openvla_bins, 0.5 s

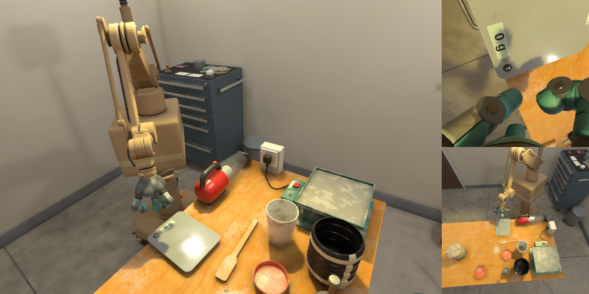R -228 214 840, 16 97 19, 11 17 -98, 28, tips 0 -3 115, 30 17 96, -30 17 96. Camera 721, -7 -85 -52

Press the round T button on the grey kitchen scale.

121 170 124 127 121 131 52 128 128 128 128 128 128 128 128 128
